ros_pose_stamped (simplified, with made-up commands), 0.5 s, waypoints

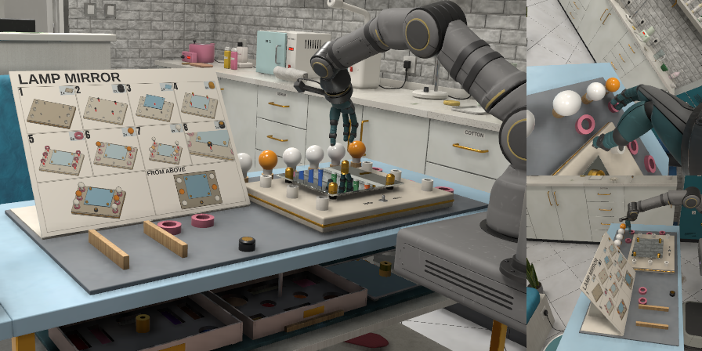R 619 -72 947, 0 1 -100, 35 -94 -1, 62, tips 13 2 105, 20 77 106, 5 76 105. Base. Camera -549 951 1234, 80 -55 -24, -56 -83 4
pose: {position: {x: 0.6194, y: -0.0716, z: 0.9473}, orientation: {x: -0.984, y: -0.178, z: 0.001, w: 0.004}}
gripper: {position: 0.0622}
thumb: {thumb_x: 0.0127, thumb_y: 0.0016, thumb_z: 0.1046}
index: {index_x: 0.0201, index_y: 0.0769, index_z: 0.1057}
middle: {middle_x: 0.0050, middle_y: 0.0760, middle_z: 0.1053}
base: {forward: 0.0000, left: 0.0000, turn_left: 0.000}

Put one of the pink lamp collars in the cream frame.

pose: {position: {x: 0.6255, y: -0.0766, z: 0.9037}, orientation: {x: -0.995, y: -0.101, z: 0.001, w: 0.002}}
gripper: {position: 0.0621}
thumb: {thumb_x: 0.0125, thumb_y: 0.0018, thumb_z: 0.1046}
index: {index_x: 0.0201, index_y: 0.0765, index_z: 0.1056}
middle: {middle_x: 0.0049, middle_y: 0.0762, middle_z: 0.1053}
base: {forward: 0.0002, left: -0.0002, turn_left: 0.000}
